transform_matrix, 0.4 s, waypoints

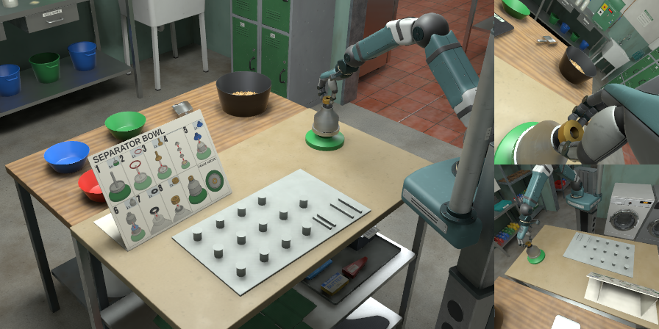R 735 74 184, 0 0 -100, 100 9 0, 31, tips 15 24 124, 24 68 125, 6 71 125. Base. Camera -883 1121 1158, 76 -34 -55, -41 -91 0
matrix: -0.089 0.996 0.000 0.735 0.996 0.089 -0.002 0.074 -0.002 0.000 -1.000 0.184; gripper: 0.031; thumb: 0.015 0.024 0.124; index: 0.024 0.068 0.125; middle: 0.006 0.071 0.125
base: 0.000 0.000 0.000

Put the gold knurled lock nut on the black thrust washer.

matrix: -0.087 0.996 0.000 0.734 0.996 0.087 -0.004 0.074 -0.004 0.000 -1.000 0.178; gripper: 0.016; thumb: 0.016 0.041 0.119; index: 0.022 0.060 0.122; middle: 0.006 0.062 0.122
